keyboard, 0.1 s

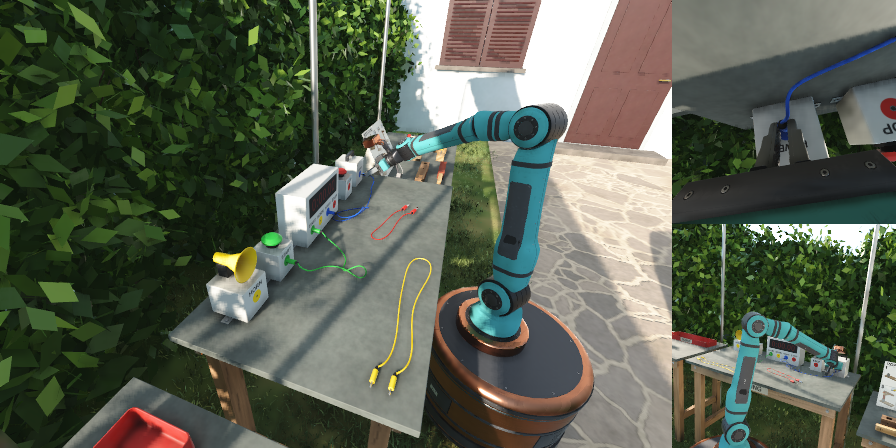R 164 559 1418, -73 63 27, -35 1 -94, 12. Camera 618, 1 51 86, 100 -1 0

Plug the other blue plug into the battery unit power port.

> a2 w1 x11
